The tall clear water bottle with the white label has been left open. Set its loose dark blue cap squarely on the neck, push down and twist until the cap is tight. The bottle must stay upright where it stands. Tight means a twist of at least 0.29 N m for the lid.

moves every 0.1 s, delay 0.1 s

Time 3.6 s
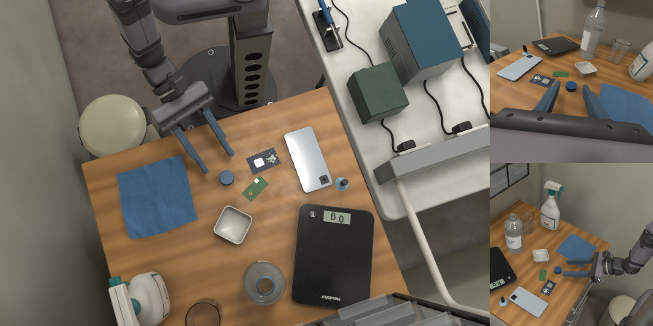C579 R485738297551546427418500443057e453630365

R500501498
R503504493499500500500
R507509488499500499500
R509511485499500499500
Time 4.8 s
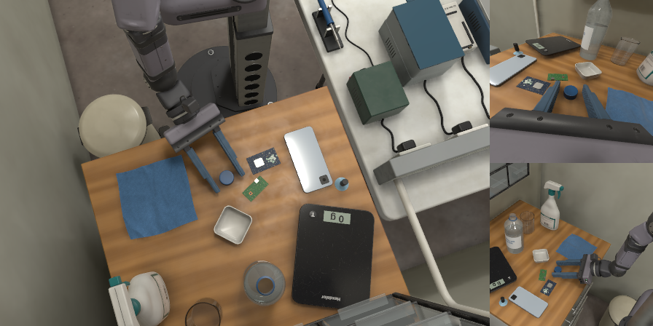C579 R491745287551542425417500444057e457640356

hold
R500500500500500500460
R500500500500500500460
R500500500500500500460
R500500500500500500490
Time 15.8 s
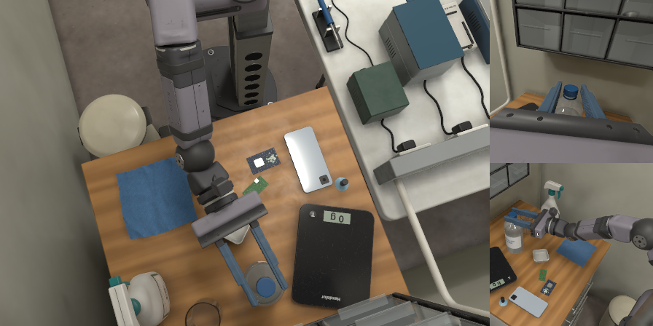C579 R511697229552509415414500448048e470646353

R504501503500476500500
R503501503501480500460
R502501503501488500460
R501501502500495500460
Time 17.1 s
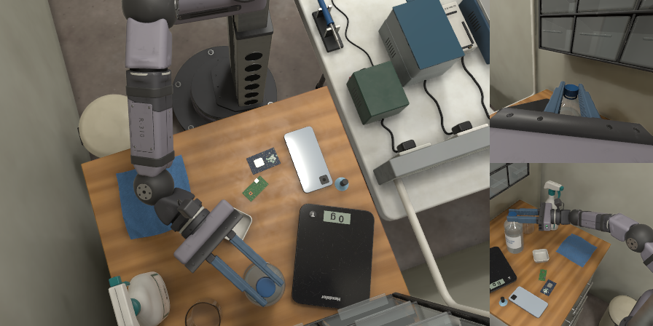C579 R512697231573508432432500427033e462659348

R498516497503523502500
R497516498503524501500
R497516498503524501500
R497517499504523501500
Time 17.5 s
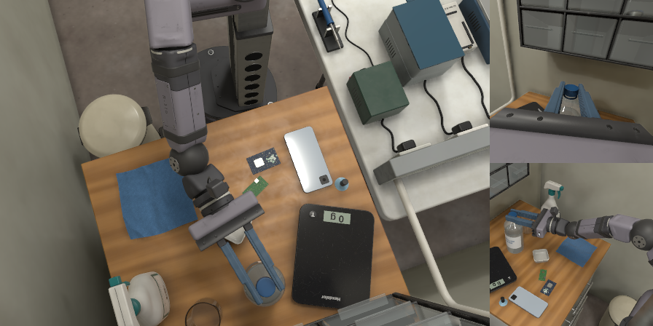C579 R511697229548508413412500452033e470647353

R497517499504523501500
R497517499504523501500
R497516500503522500500
R497516500503522500500
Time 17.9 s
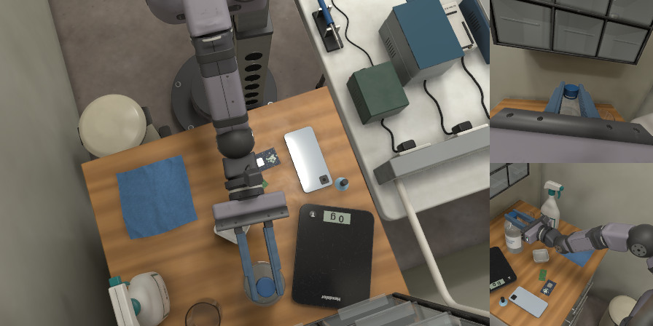C579 R509697229516508402401500484033e481644356

R497515499503523500500
R497515500503524500500
R497514500503523500500
R497513500503520499500
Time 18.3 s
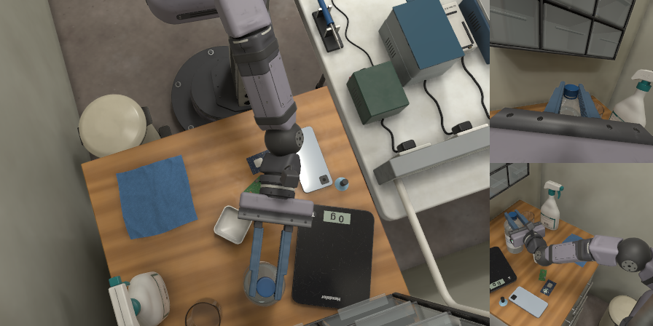C579 R508697229482508402402500518033e493651357

R499508501501513499500
R500502500500505500515
R500500500
hold
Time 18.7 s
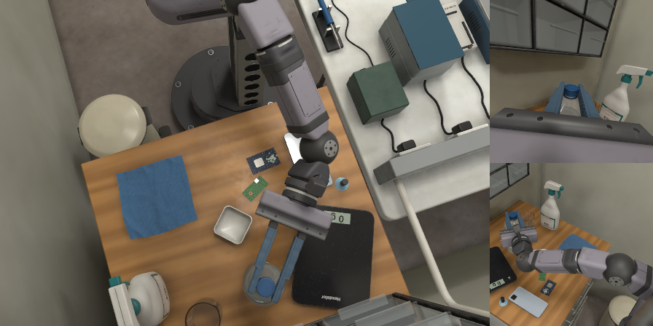C579 R507697229463508408407500537037e499662356

R500499500
hold
hold
hold
R501499498500491500500
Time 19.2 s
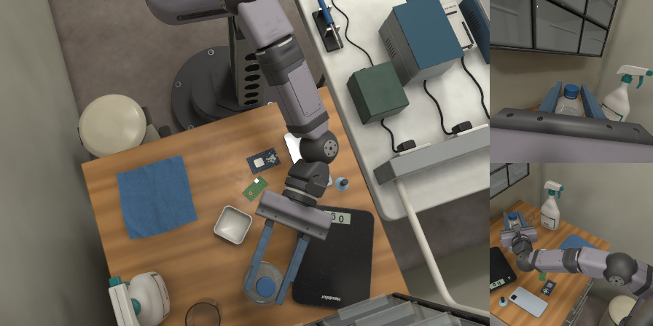C579 R507697229463509407407500537048e499661356

R501499497500482500500
R500500498500478499500
R502501500500477499500
R505501500500477500500
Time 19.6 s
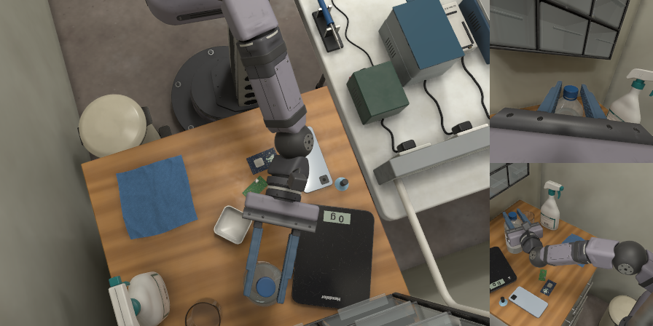C579 R507696228483508402401500517048e492650357

R505501500500477500500
R504501500500477500500
R504500501500477500500
R504500501500477500500
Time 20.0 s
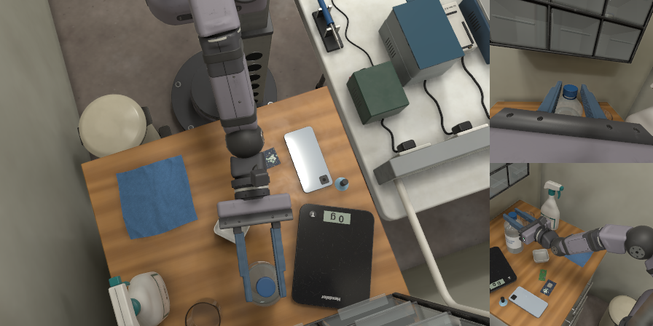C579 R509697228517508402401500483048e481644356

R505499501500476500500
R505500501500476500500
R505500501500475500500
R505500502499474500500
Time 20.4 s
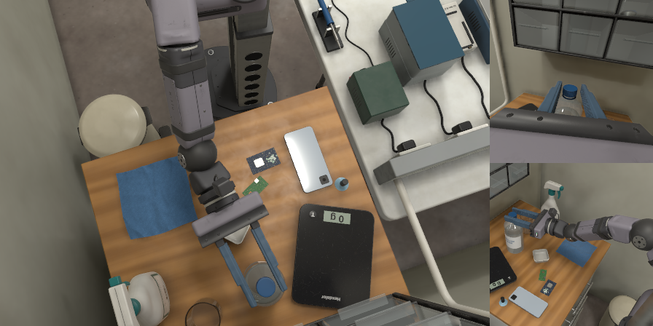C579 R510697229549508413413500451048e470647353

R503501503500477500500
R502502503500482500460
R502501503500489500460
R501501502500496501463
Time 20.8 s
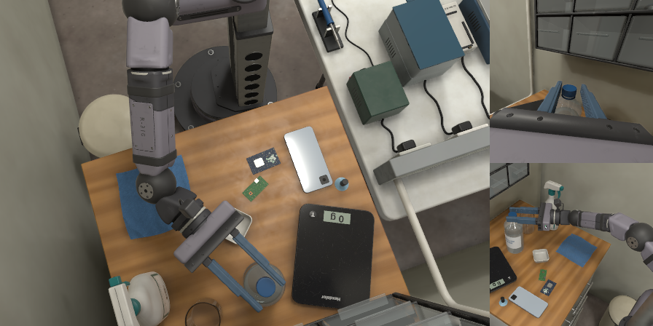C579 R512697230575508434434500425037e461661347

hold
R500502500
R500506499502501500500
R500512499503504501500
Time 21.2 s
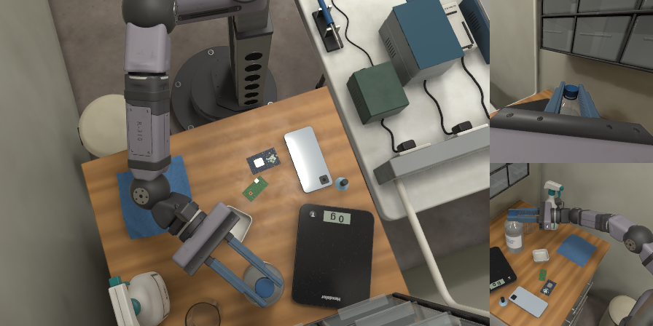C579 R512697230577508437436499423032e460664347

R500514498503510501500
R499515498503516501500
R498516497503521501500
R497517497504524501500
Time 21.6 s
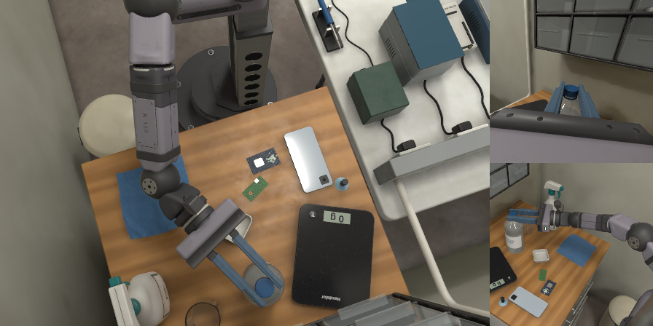C579 R512697230568508427427499432032e463656349

R497517497504525501500
R497517498504524501500
R496518498504523500500
R496517498504523500500
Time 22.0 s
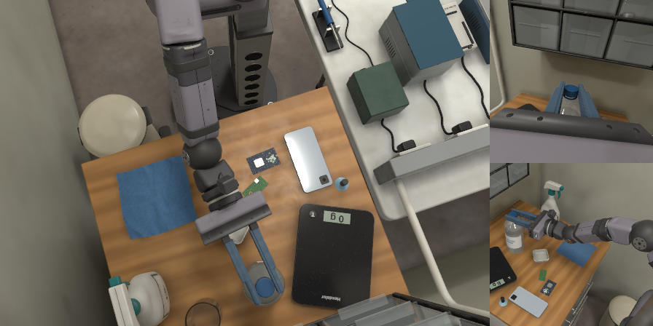C579 R510697229539508408408499461032e473646354

R497517499504523500500
R497517499504522499500
R497516499504523499500
R497516499504524499500
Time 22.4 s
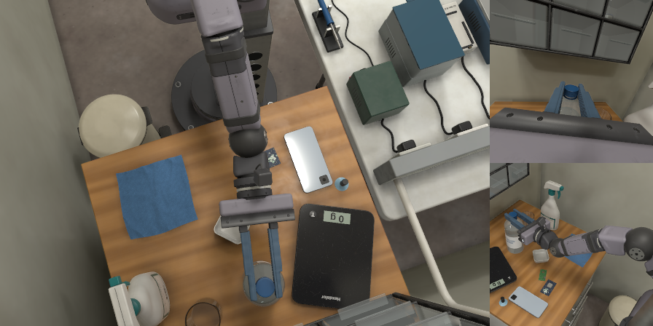C579 R508697228507508401400499493032e484646357

R497515500503524499500
R498515500503522499500
R498513500502519498500
R500507500501511498500
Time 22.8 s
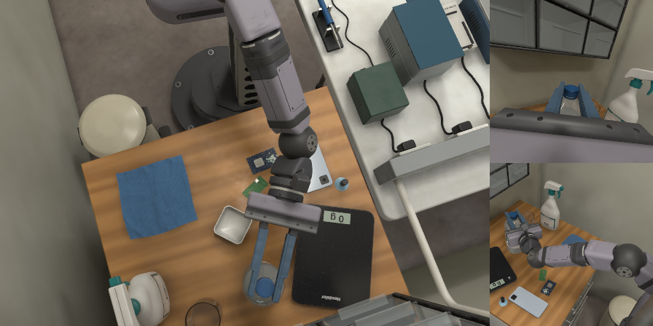C579 R507697228472508404404499528032e495656356

R501502500500503499516
R500500499
hold
R500499500
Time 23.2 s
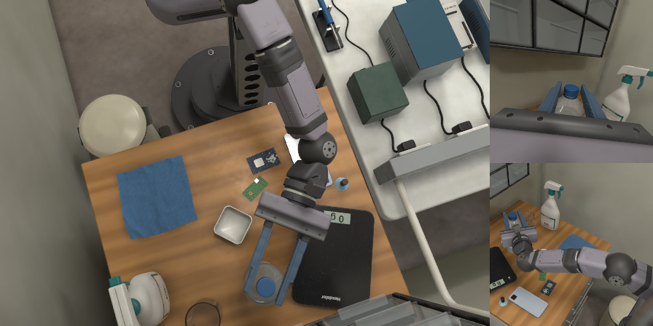C579 R506697229464508407407499537048e498662356

hold
hold
R504499499500492499500
R507499498500483499500
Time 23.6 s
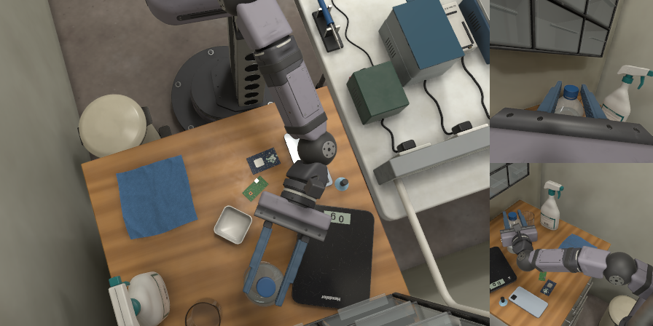C579 R506697229464508407407500536048e498661356

R505499499500478500500
R504501499500476500500
R504502500501476500500
R504502500501477500500
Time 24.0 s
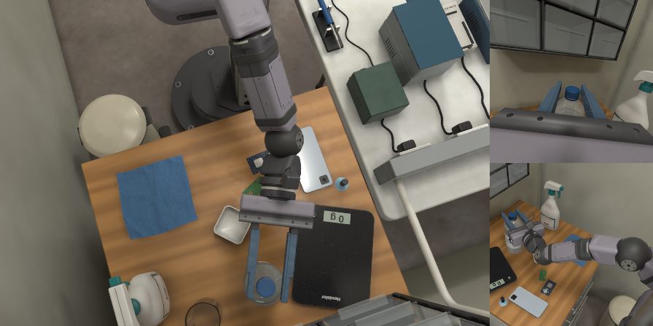C579 R509696228492508401400500508048e490648357

R504500501500477500500
R505500501500477500500
R505500500500477500500
R504500501499477500500
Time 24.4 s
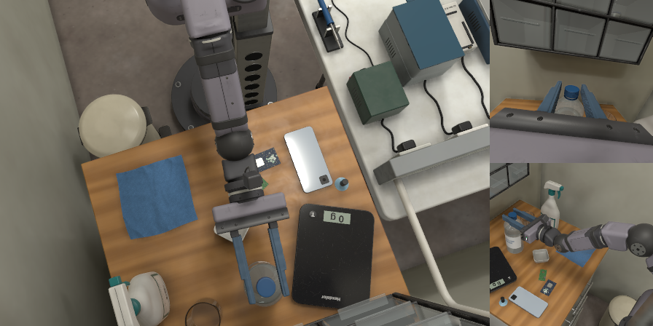C579 R510697228526509404403500474048e478644356

R504500501499476500500
R505500502500475500500
R505500502500474500500
R504501503500476500500
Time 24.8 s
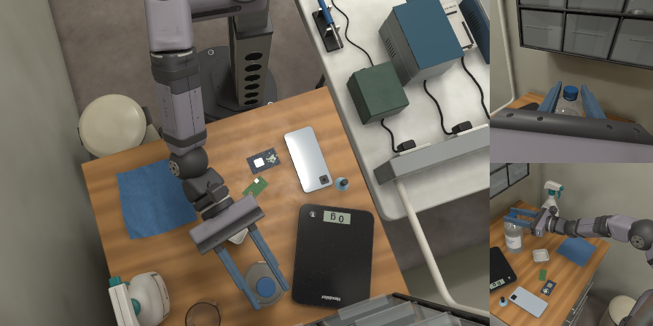C579 R512697228557508418418500443048e468650351

R503502503500481500460
R502502503500488500460
R501501502500495500490
R500501501501499500490
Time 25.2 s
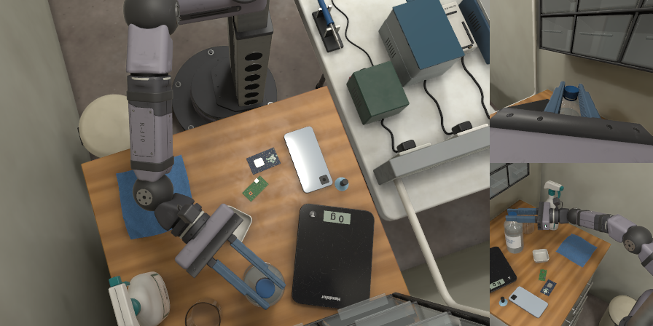C579 R513697230577508437437500422032e461665346

R501502500501501500490
R500507500501502500500
R500514500503503501500
R500516498503508501500
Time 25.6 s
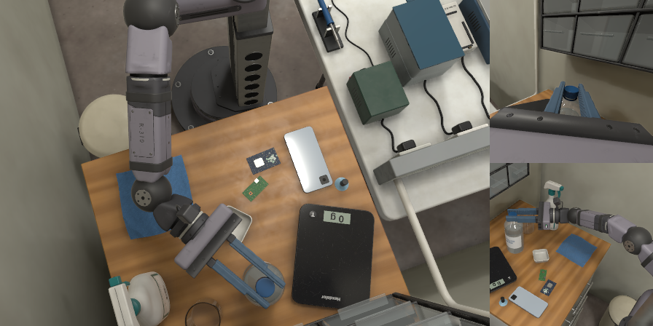C579 R513697230577508437437499423032e461665346

R499517497503514501500
R498521497504519501500
R498526497505523501500
R497530498506525502500
